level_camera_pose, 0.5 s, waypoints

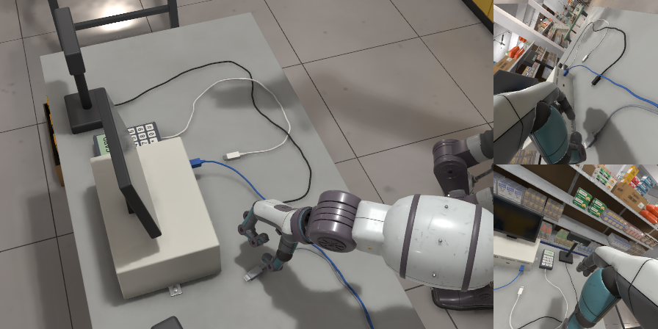R 41 784 1143, 0 100 0, -100 0 9, 119, tips 21 -14 152, 30 130 154, 6 130 155. L 10 1097 710, -40 90 -18, 54 7 -84, 15, tips 25 -34 134, 26 -83 135, 9 -54 92. Camera 1152, -1 76 65, 100 1 0
R510696536500600500400500509119t500500500i500500500m500500500 L502774428460590482554507416015t500500500i500500500m500500500

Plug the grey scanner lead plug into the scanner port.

L503788425461590482555507416015
